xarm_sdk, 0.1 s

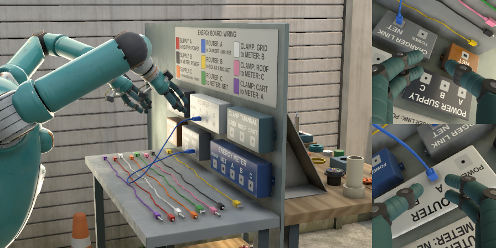R 609 54 240, 70 12 -71, 23 90 37, 27, tips 0 -22 145, 12 22 147, -12 22 147. L 525 227 209, 66 0 -75, -30 92 -27, 27, tips 0 23 145, 12 -22 147, -12 -21 147. Base. Camera 27 -1535 510, 34 92 -19, 94 -35 -1
right.set_servo_cartesian([609.0, 54.4, 239.7, 152.1, 36.9, 148.1])
right.set_gripper_position(182)
right.move_thumb(0.0, -22.4, 145.5)
right.move_index(11.5, 21.6, 146.7)
right.move_middle(-11.5, 21.7, 146.8)
left.set_servo_cartesian([524.8, 226.5, 208.6, -160.3, 37.4, -149.6])
left.set_gripper_position(182)
left.move_thumb(0.0, 22.6, 145.3)
left.move_index(11.5, -21.9, 146.7)
left.move_middle(-11.5, -21.1, 146.5)
base.move(0.0, 0.0, 0.0)

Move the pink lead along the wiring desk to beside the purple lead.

right.set_servo_cartesian([602.7, 53.7, 239.7, 152.1, 36.9, 146.6])
right.set_gripper_position(158)
right.move_thumb(0.0, -19.4, 144.5)
right.move_index(11.5, 19.6, 145.7)
right.move_middle(-11.5, 18.7, 145.8)
left.set_servo_cartesian([525.6, 227.4, 206.6, -160.3, 37.4, -148.1])
left.set_gripper_position(158)
left.move_thumb(0.0, 19.6, 144.3)
left.move_index(11.5, -18.9, 145.7)
left.move_middle(-11.5, -19.1, 145.5)
